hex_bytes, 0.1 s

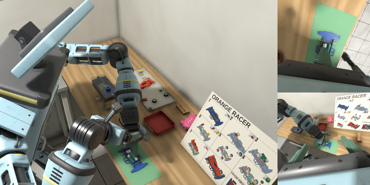R -71 666 657, 37 61 70, 84 10 -53, 110. L -36 991 816, 7 99 -12, -84 0 -54, 0. Base. Camera 1039, -1 62 78, 100 2 0

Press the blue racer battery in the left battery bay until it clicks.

8008008008008008000008027FF81B800800800FFF800800800
